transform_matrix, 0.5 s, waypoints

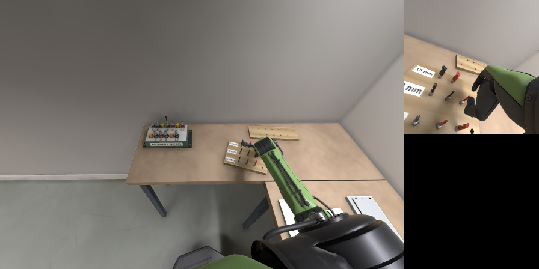R 495 -448 72, 5 -6 -100, 66 -75 8, 8, tips 18 31 106, 18 63 108, 7 44 74, -10 40 66. Base. Head -17 49. Camera 125 -24 755, 63 -19 -75, -30 -96 0
matrix: 0.748 0.662 0.047 0.495 0.664 -0.745 -0.061 -0.448 -0.005 0.077 -0.997 0.072; gripper: 0.008; thumb: 0.018 0.031 0.106; index: 0.018 0.063 0.108; middle: 0.007 0.044 0.074; ring: -0.010 0.040 0.066
base: 0.000 0.000 0.000
head: -0.300 0.850

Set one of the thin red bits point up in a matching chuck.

matrix: 0.709 0.703 0.056 0.495 0.706 -0.706 -0.058 -0.448 -0.001 0.081 -0.997 0.042; thumb: 0.017 0.030 0.106; ring: -0.010 0.040 0.065
head: -0.297 0.850
